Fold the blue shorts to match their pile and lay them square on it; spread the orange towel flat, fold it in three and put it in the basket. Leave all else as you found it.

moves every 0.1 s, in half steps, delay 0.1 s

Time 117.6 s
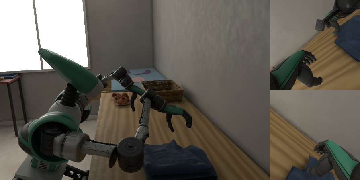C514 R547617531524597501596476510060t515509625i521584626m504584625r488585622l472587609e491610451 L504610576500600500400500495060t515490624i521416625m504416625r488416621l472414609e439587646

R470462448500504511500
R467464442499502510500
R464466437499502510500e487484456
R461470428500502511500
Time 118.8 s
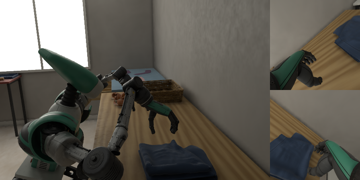C514 R521602482503600501600497506060t515509625i521584626m504584625r488585622l472587609e469601414 L504609576500600500400500495060t515490624i521416625m504416625r488416621l472414609e439587646

R473498445500502506500
R484498470
R493498490499500501500
hold
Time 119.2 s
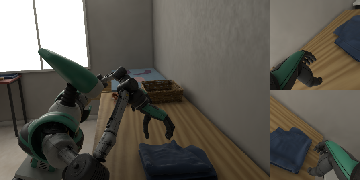C514 R516602475500600501600500505060t515509625i521584626m504584625r488585622l472587609e462601409 L504610576500600500400500495060t515490624i521416625m504416625r488416621l472414609e439587646

hold
hold
hold
R506508503t500494500i500506500m500506500r500506500l500505500
R514518508t500489500i500512500m500512500r500511500l500509498
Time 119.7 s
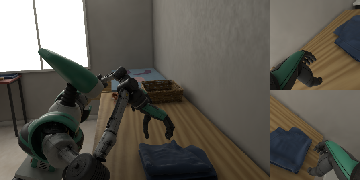C514 R517602475500600500600500505060t515509625i521584626m504584625r488585622l472587609e462601409 L504610576500600500400500495060t515490624i521416625m504416625r488416621l472414609e439587646

R521530513500498500500t500485500i500516500m500516500r500513500l500512496
R526538514500496500500t500484498i500513499m500516499r500512500l500511495
R527546515500496500500i500508499m500510500r500508500l500508496
R527552515500496500500i500505499m500505500r500507500
